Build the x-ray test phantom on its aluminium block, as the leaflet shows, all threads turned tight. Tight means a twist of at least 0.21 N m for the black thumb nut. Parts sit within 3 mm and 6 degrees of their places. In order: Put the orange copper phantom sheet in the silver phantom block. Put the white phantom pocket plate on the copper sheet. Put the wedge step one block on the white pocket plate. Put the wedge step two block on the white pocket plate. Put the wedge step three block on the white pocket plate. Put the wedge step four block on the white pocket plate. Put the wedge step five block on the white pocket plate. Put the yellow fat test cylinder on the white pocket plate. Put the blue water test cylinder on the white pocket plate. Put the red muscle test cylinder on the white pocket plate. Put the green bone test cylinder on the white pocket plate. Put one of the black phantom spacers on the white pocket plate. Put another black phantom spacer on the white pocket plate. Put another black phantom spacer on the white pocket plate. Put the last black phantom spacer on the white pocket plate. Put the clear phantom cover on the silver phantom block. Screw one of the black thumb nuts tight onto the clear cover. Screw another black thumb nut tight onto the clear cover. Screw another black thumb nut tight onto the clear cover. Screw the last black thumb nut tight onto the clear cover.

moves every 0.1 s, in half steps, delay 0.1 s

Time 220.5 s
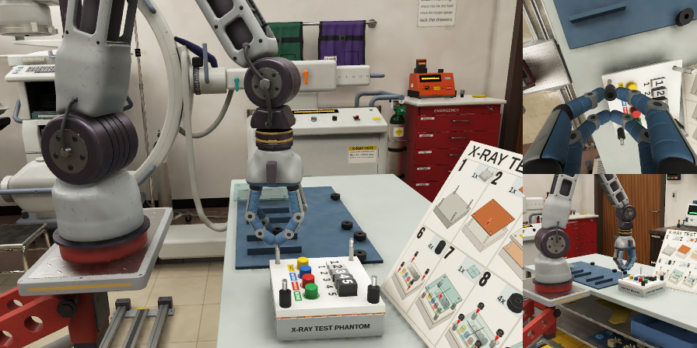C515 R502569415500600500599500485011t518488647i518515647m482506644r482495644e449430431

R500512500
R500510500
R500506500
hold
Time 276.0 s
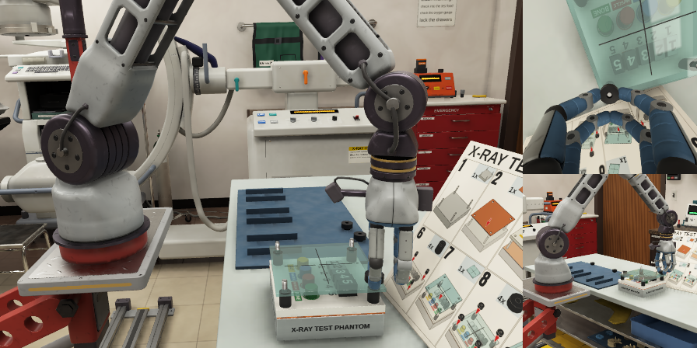C515 R541574386500600499534501594020t518482645i518518645m482505642r482495641e478446414

R487500488501612498500
R486500492500612500500
R485500494502614501500
R482500497502614501500
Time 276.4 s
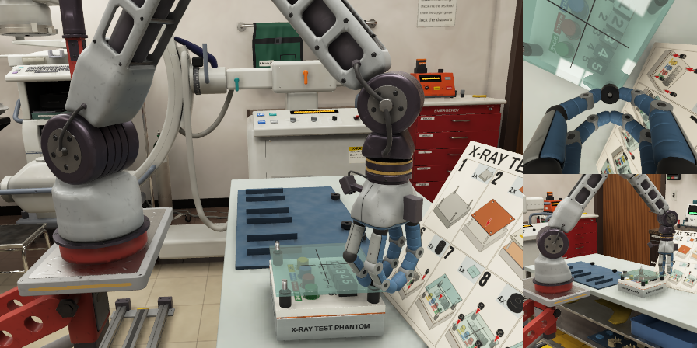C515 R539574384500600500591500542020t518483646i518518646m482505642r482495642e477446413

R483500500500612500500
R486500502500598500500
R489500504500582500500
R491500506500572500500
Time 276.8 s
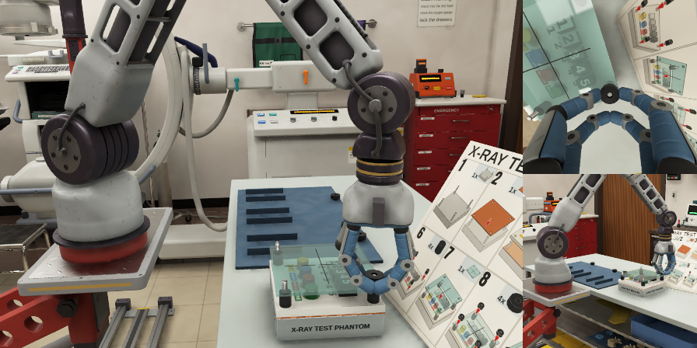C515 R535574383500600500594500467020t518482646i518518646m482505642r482495642e475445413

R491500506500570500500
R492500507500570500500
R494500508500568500500
R494500508500568500500
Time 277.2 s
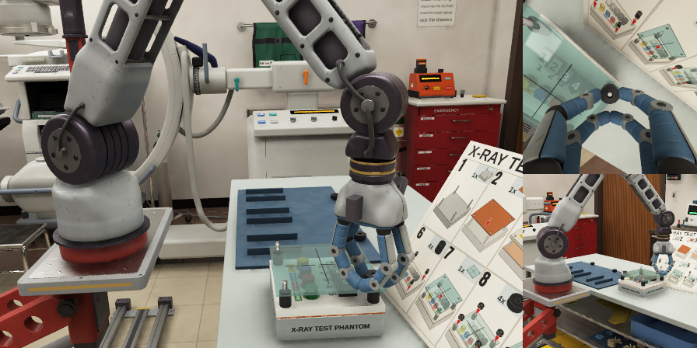C515 R534574385500600500567500426020t518482646i518518646m482505642r482495642e474444414

R494500508501570498500
R496500509501570498500
R497498510502568501500
R498498509502554501500
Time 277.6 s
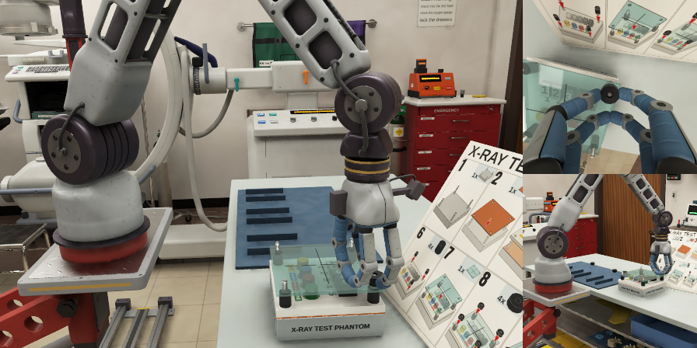C515 R533574387501600500525500403020t518482646i518518646m482505642r482495642e473443415

R499500504500538500500
R499500504500528500500
R499500504500524500500
R500500503500524500500i499464480
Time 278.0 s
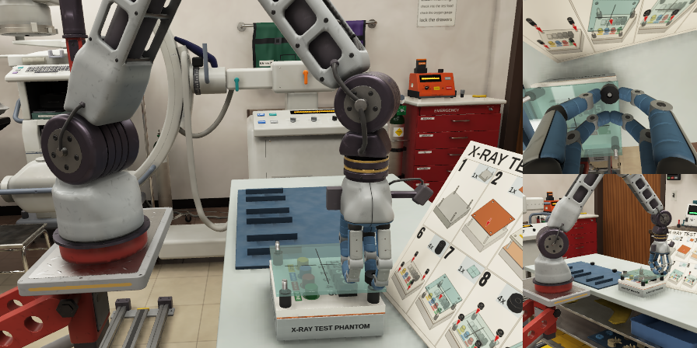C515 R532574388500600500494500400020t517482646i518518646m482505642r482495642e473443415

R500500503500522500500t501525488i499464480
R500500503500524500500i499464481
R500498503500524500500i499464481
R500500503500524500500i499464481
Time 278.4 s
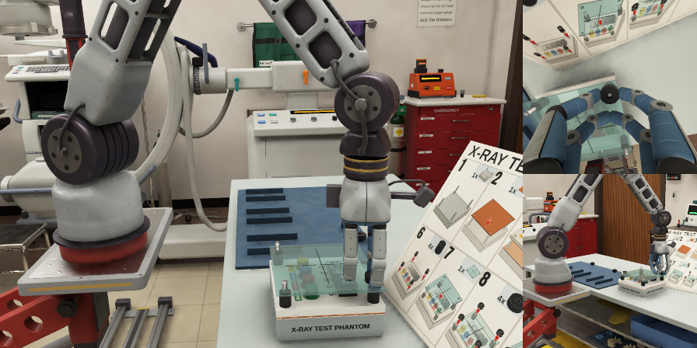C515 R533574389500600500478500402020t517482646i518518646m482505642r482495642e473443416

R500500503500524500500i498464481
R500500503500524500500i498464481
R500500503500524500500i498464481
R500500503500524500500i498464481
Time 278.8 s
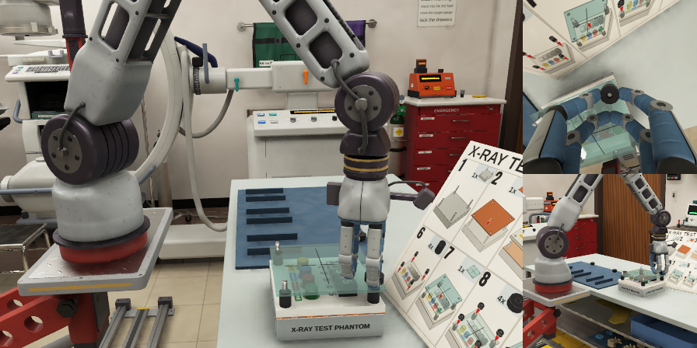C515 R533574389500600500463500407020t517482646i518518646m482505642r482495642e473443416

R500500503500524500500i498464481
R500500503500524500500i498464481
R500500500500498500500i498464481
Ri498464481
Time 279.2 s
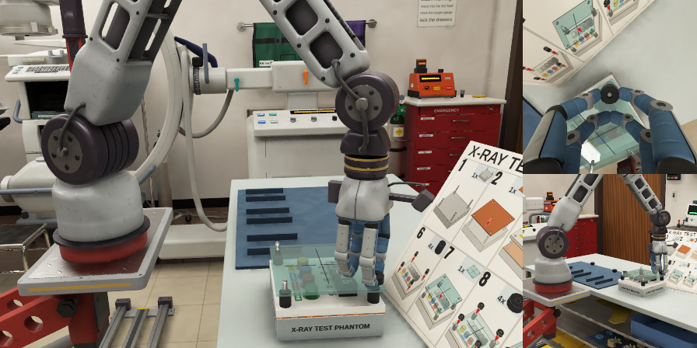C515 R533574390500600500449500414020t517482646i518518646m482505642r482495642e473443416

Ri498464480
Ri498464480
Ri498464480
Rt501521491i498469485m500482490r500518490
Rt500509497i499486495m500492496r500508496
R500498500t500499500i500499500m500499500r500500501
Ri500501500m500501500r500499500
hold
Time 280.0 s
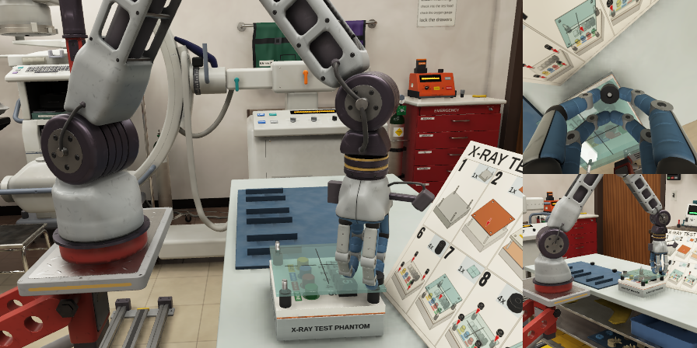C515 R533574390500600500453500411022t518481646i518519646m482506642r482494642e473443416

Rt500500499i500500499m500500499r500500499
Rt500498500i500501500m500501500r500499500
Rt500494500i500505500m500508501r500492501
Rt501492500i500508500m500515503r500485503
Rt501495500i500506500m500515503r500485503
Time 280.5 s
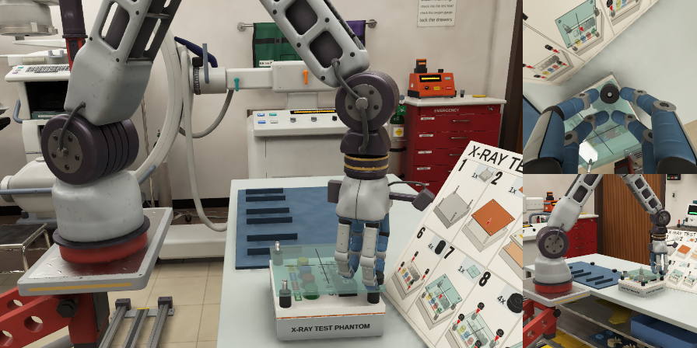C515 R533574390500600500453500412031t518476646i518523646m482511643r482489643e473443416

Rt501499501i500502501m500511503r500489503
R500490503m500506502r500494502
R501464508500498500500i500499500m500504501
R501436526500490500500r500498500
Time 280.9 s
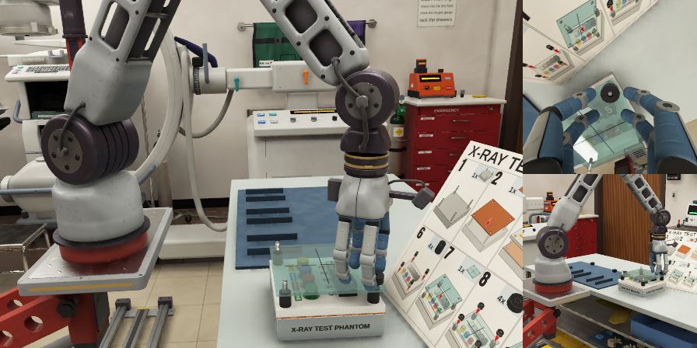C515 R533573390500600500453500412038t519473647i518527647m482525646r482475646e473442417

R504418558500478500500
R508414590500468500500r500499500
R511418610500462500500
R509430612500462500500
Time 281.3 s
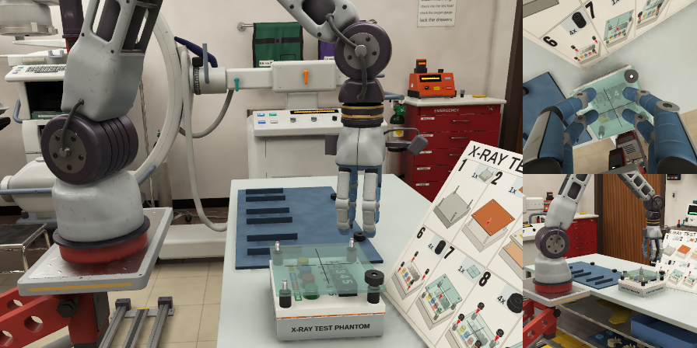C515 R534556403500600499469500405037t519473647i518526647m482526647r482474646e464436425

R507452598502466501500
R507476588502468501500
R510506597502466501500
R512526616502460501500
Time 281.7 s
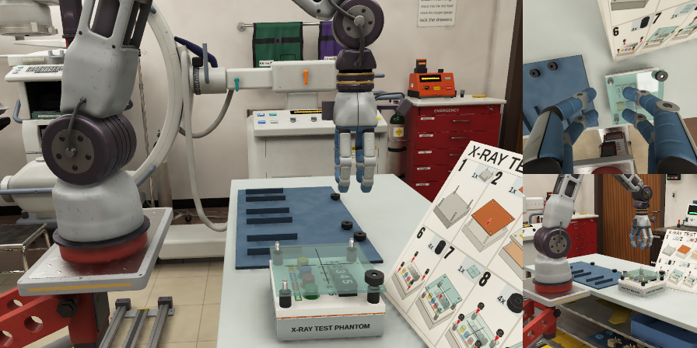C515 R536548424500600499493499400037t519473647i518526647m482526647r482474646e458433434

R513540627502456501500
R515540631501454498500
R516540634501454498500
R517540632501454498500
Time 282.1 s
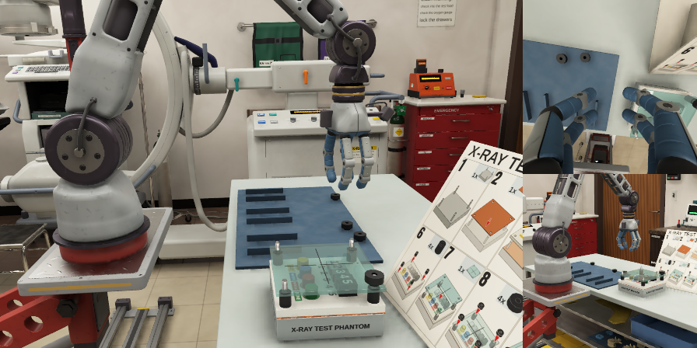C515 R539556450500600499524499403037t519473647i518526647m482526647r482474646e463435442

R517540632502454501500
R517540632502452501500
R517540635503452500500
R517540635501454498500
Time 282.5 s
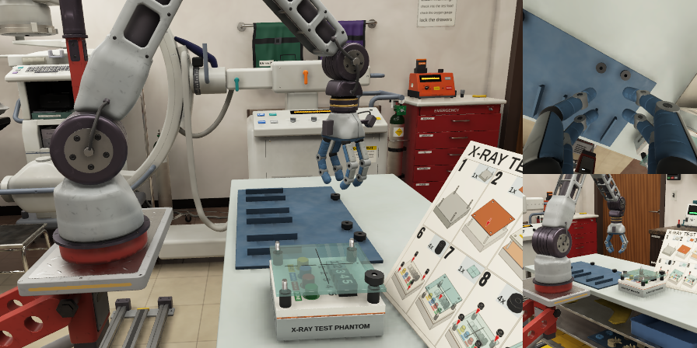C515 R543564477500600499555500417037t519473647i518526647m482526647r482474646e472440454

R518540633501454498500
R520540634502454501500
R520538634502454501500
R518538633501454498500
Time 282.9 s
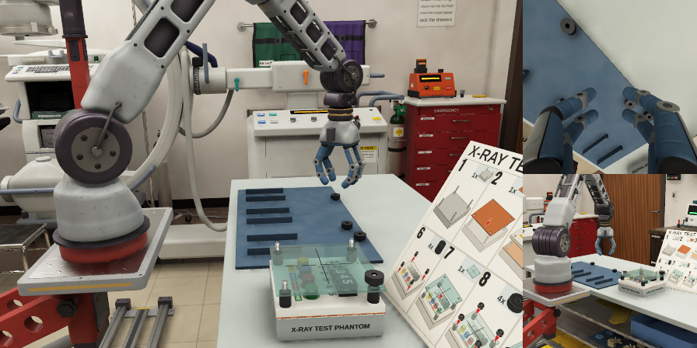C515 R547572505499600499579500439037t519473647i518526647m482526647r482474646e480449469

R517538622501458498500
R516536606503464500500
R513532580502472501500
R508524553501482498500
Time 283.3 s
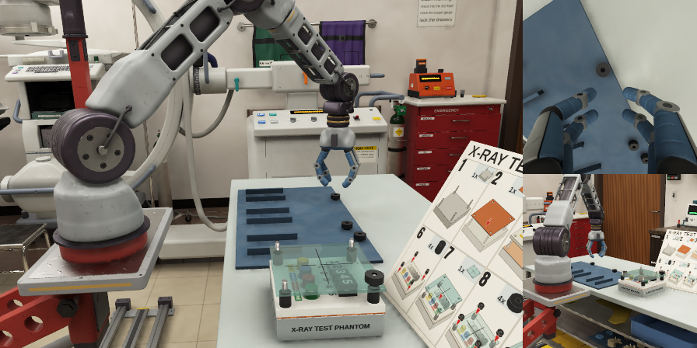C515 R550580528500600500593500464037t519473647i518526647m482526647r482474646e486461484

R504516525501492498500
hold
hold
hold
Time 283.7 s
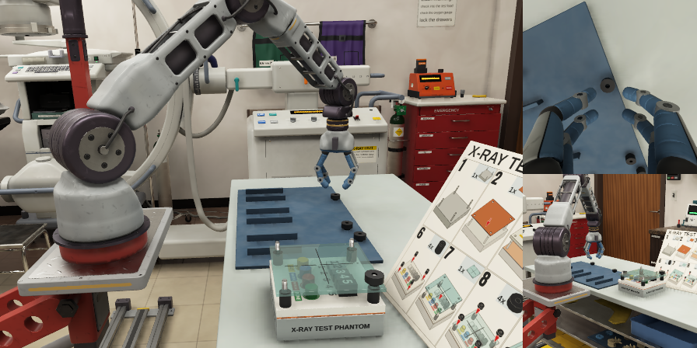C515 R551582533500600500595500469037t519473647i518526647m482526647r482474646e488465488

hold
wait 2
R497520500
R496540502499498502500
R496546502
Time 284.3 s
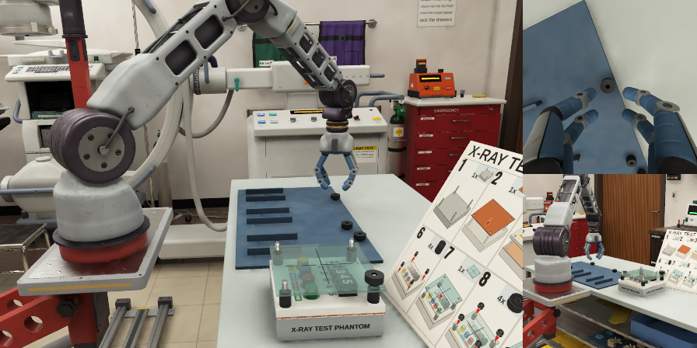C515 R551585533500600500595500469037t519473647i518526647m482526647r482474646e488466488

R499534502500500500500
R500524500
R500518500t500503500i500498500m500498500r500502500
R500510500t500506500i500495500m500495500r500505500
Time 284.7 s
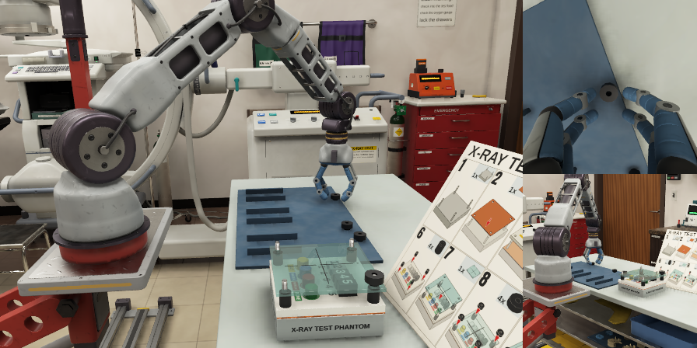C515 R550592533500600500595500470037t519473647i518526647m482526647r482474646e490470490

R500506500t500509500i500492500m500492500r500508500
Rt500510500i500490500m500490500r500510500
Rt500506500i500490500m500490500r500510500
Rt500500499i500500499m500495500r500505500
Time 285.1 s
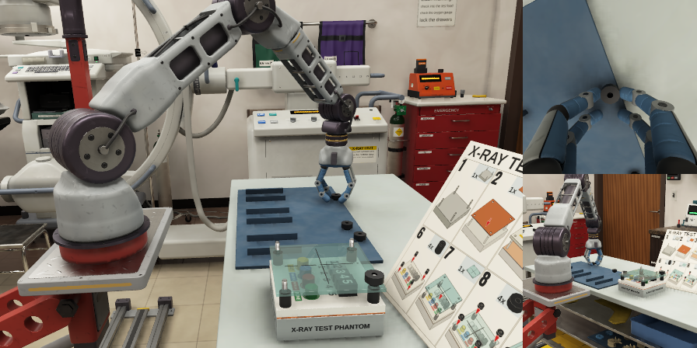C515 R550593533500600500595500470023t519482648i518521647m482518647r482483647e491470490

Rt500504498i500496498m500499499r500501499
Rt500510497i500489496m500495497r500505497
Rt500514496i500483495m500488495r500511495
Rt500515494i500479492m500486494r500514494
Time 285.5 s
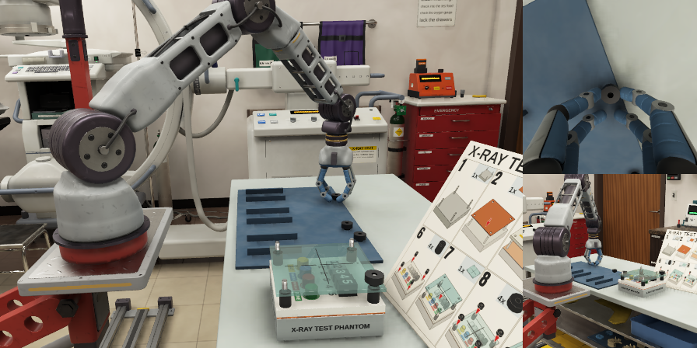C515 R550593533500600500595500470022t519483647i518521647m482512645r482488645e491470490

Rt500513495r500510496
hold
R500498497500498500500i500480493m500494498
R495480484500488500500
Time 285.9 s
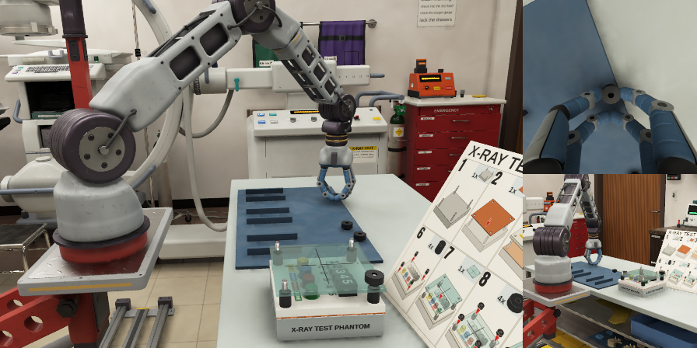C515 R550593533500600500595500470021t519484647i518521647m482506643r482494643e491470490

R489458462500474500500
R477450423500448500500
R468460389500424500500
R460468369500408500500
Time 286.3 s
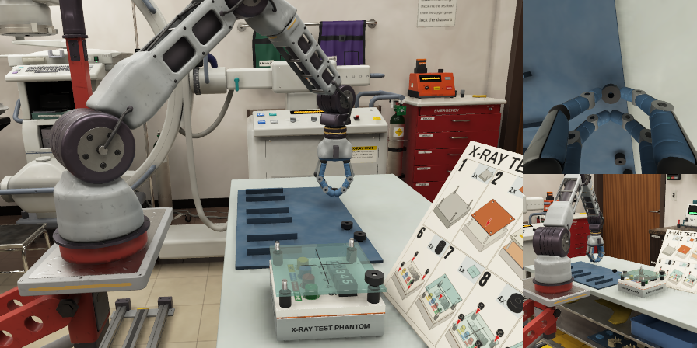C515 R547585522500600500600500496021t519484647i518521647m482506643r482494643e487463485

R459474367500404500500
R458476369500402500500
R458476372498402499500
R457476373497402500500
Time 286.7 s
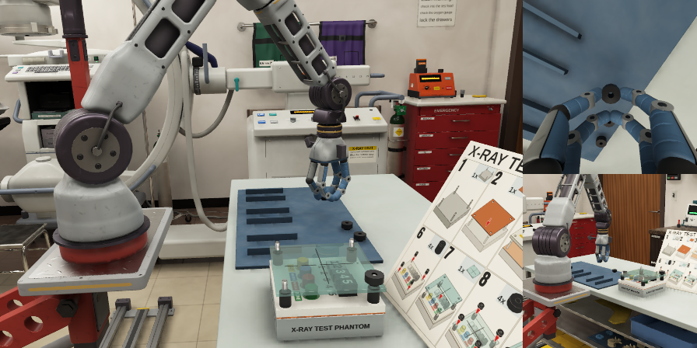C515 R538580496500600501581499559021t519484647i518521647m482506643r482494643e480449469

R454478377497402500500
R452478377499402502500
R450476379498402499500
R448476379498402499500
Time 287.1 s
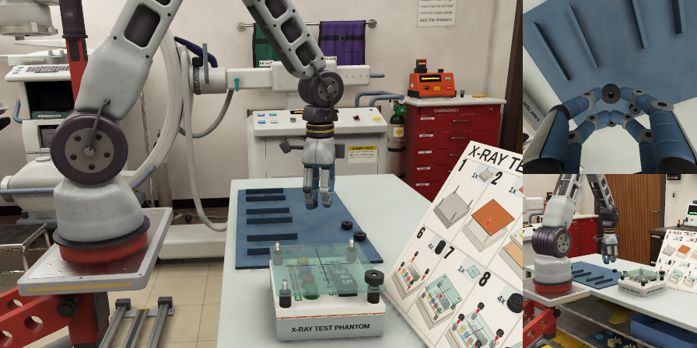C515 R529575470500600501524499597021t519484647i518521647m482506643r482494643e471440455

R446476381497402500500
R445478382497404500500
R444478384497406500500
R443480388497410500500
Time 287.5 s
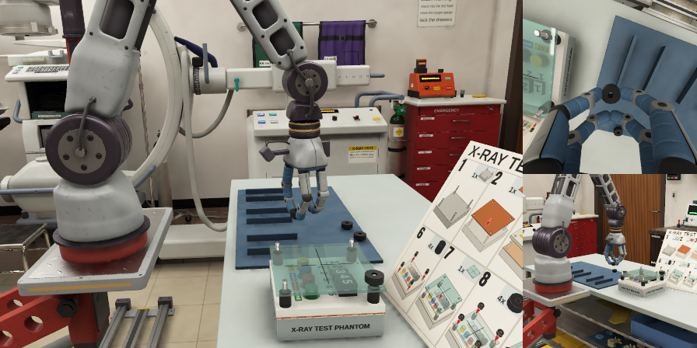C515 R517570446501600501458499591021t519484647i518521647m482506643r482494643e460433443

R446486395497416500500
R456496415497432500500
R470508440499452502500
R485512466499474502500
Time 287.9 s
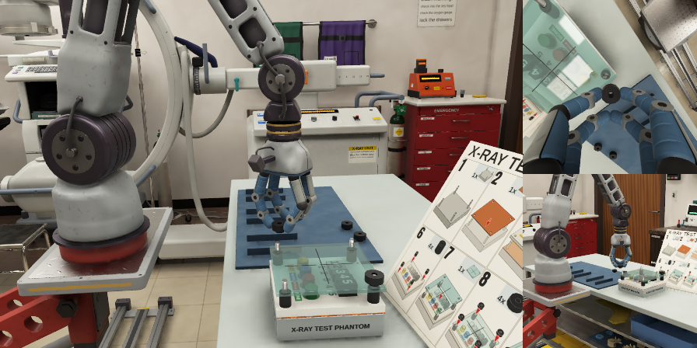C515 R507568427500600501418500557021t519484647i518521647m482506643r482494643e450430435

R495508486
hold
hold
R500500500498498499500
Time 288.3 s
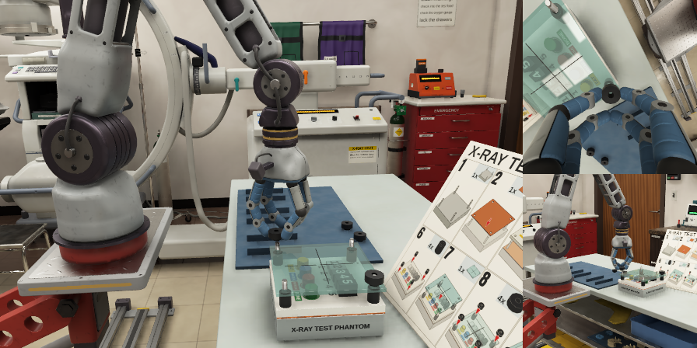C515 R505569424500600500414500550021t519484647i518521647m482506643r482494643e450430434

hold
R500500500500500500500
hold
hold
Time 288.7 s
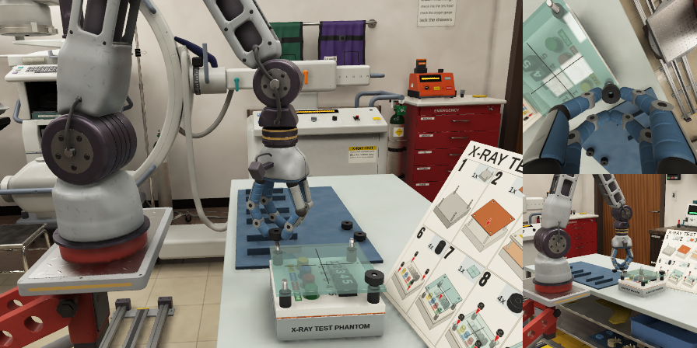C515 R505569424500600500413500550021t519484647i518521647m482506643r482494643e450430434

hold
R503504500
R504506498
R502510497
R501512498
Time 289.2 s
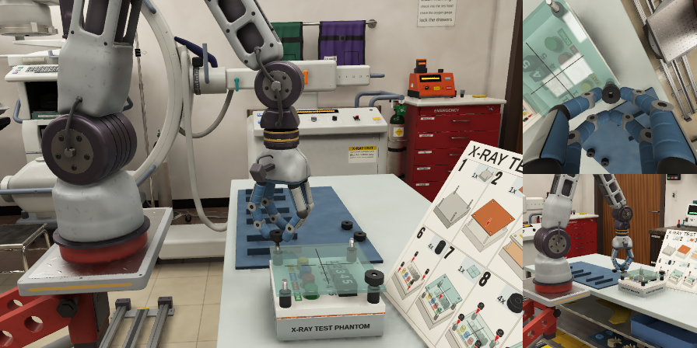C515 R506570423500600500413500550021t519484647i518521647m482506643r482494643e451430434

R500514500
R500512500
R500510500
hold
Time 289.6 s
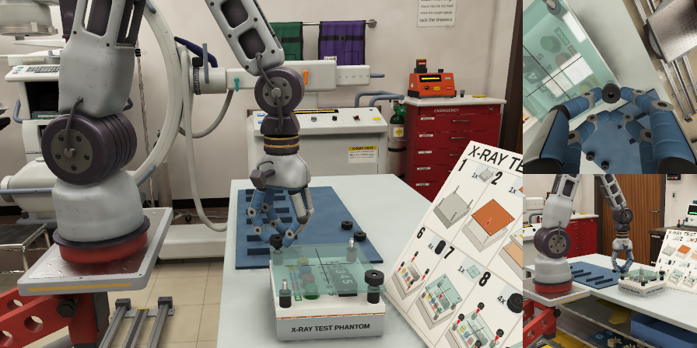C515 R506573423500600500413500550021t519484647i518521647m482506643r482494643e454431433

hold
R500500500
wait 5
R502502501t500509497i500485495m500496498r500504498
R502504501t500503499i500496499m500499499r500501499
Rt500499500i500501500m500501500r500499500
hold
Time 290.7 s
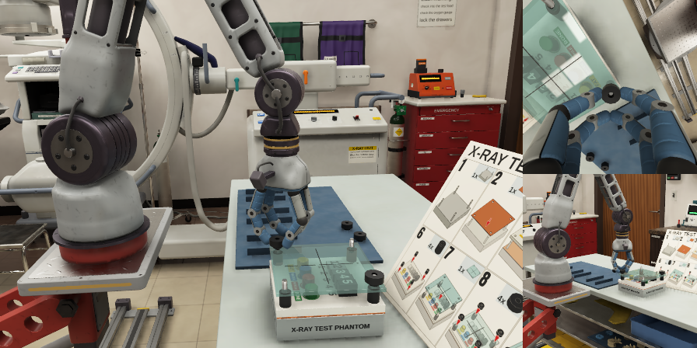C515 R506573423500600500413500550022t519483647i518521647m482506643r482493643e454431433

Rt500499500m500501500r500499500
Rt500499500i500501500m500501500r500499500
Rt500496500i500503500m500503500r500497500
Rt500493500i500507500m500511502r500489502
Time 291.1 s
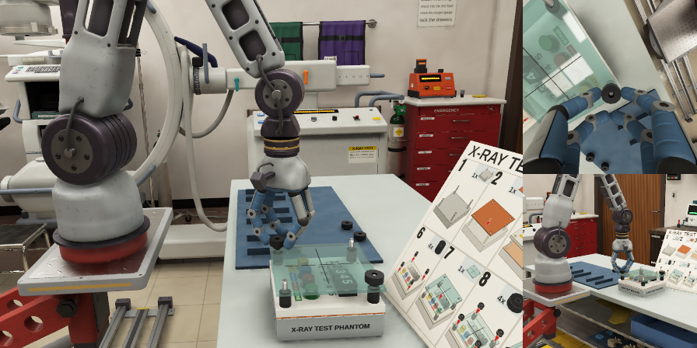C515 R506573423500600500413500550026t519481647i518523647m482508643r482492643e455432433

Rt500492500i500507500m500516503r500485503
Rt500495499i500504499m500514502r500486502
Ri500500499m500509501r500491501
Ri500498500r500495501
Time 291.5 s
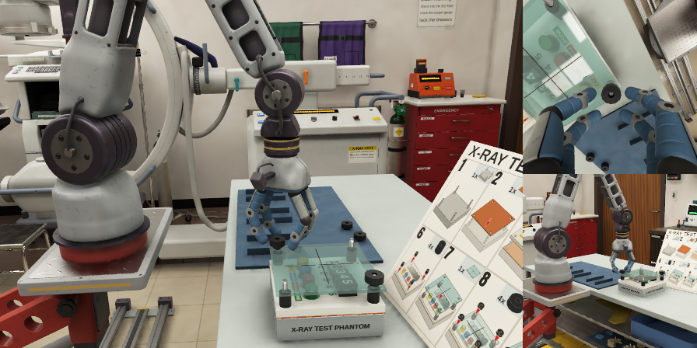C515 R506573423500600500413500550040t519473647i518530647m482523646r482477646e455432433

Ri500498500
R497500500i500498500
R496498502t500502501i500497500m500498501r500502501
R496498502t500506500i500494500m500494500r500506500
Rt500509500i500492500m500491500r500509500
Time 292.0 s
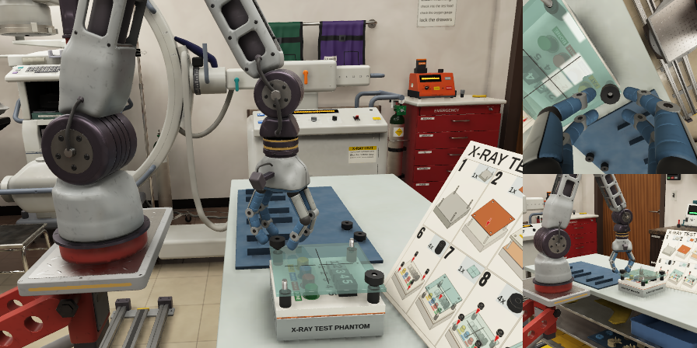C515 R505573423500600500413500550037t519474646i518527647m482525646r482474647e454431433

Rt500510500i500490500m500489500r500511500
R500500500t500505500i500489500m500496500r500505500
Rt500499500i500499500m500495500r500505500
Rt500505498i500495498m500497499r500504498
